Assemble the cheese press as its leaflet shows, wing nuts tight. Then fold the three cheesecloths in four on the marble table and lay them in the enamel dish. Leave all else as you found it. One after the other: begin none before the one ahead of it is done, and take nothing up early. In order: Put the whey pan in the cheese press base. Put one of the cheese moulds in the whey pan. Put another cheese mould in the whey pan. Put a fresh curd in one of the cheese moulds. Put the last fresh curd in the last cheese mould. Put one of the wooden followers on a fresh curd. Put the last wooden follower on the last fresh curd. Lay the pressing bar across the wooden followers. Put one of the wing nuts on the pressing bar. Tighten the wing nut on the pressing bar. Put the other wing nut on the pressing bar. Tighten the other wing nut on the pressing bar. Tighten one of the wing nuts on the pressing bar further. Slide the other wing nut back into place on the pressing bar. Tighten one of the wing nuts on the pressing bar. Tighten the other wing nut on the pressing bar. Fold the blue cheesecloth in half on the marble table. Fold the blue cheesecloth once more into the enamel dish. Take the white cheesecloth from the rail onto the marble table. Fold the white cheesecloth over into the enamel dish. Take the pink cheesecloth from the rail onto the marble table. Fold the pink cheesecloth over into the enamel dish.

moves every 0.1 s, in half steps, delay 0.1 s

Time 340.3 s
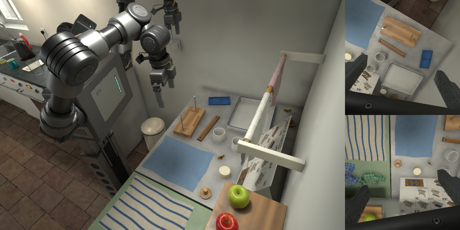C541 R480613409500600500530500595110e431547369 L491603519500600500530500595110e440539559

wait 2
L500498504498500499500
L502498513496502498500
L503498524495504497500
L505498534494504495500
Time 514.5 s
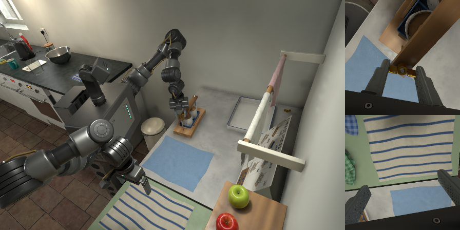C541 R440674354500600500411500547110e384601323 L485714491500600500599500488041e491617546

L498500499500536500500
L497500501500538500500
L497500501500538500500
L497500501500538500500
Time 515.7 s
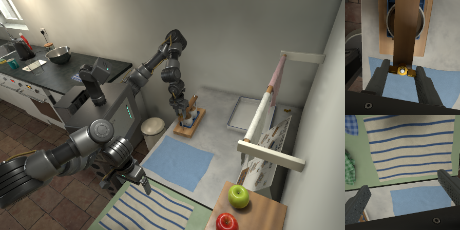C541 R440674354500600500411500547110e384601323 L485714491500600500579500439041e491618546

L497502501500538500500
L497502501499538502500
L497502501500538500500
L497502501500536500500
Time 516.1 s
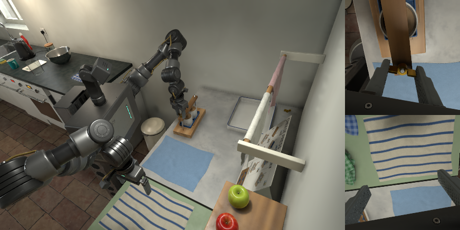C541 R440674354500600500411500547110e384601323 L485714491500600500564500423041e491618547

L497502501500536500500
L497502501499538502500
L497502501499538502500e500500500
L497502501500538500500
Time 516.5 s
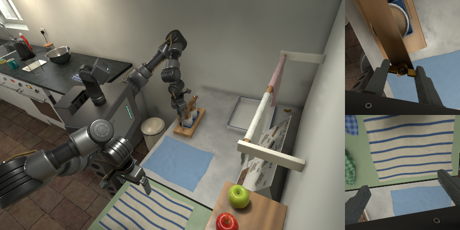C541 R440674354500600500411500547110e384601323 L485714491500600500542500409041e491619547

L497502501500538500500
L497502501499538502500
L497502501499536502500
L497502501500536500500
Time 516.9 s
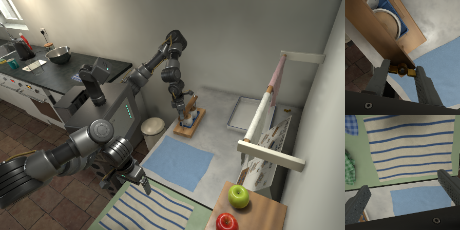C541 R440674354500600500411500547110e384601323 L485714491500600500514500401041e491619547

L497502501500536500500
L497502501499538502500
L497502501499538502500
L497502501500538500500e501500503
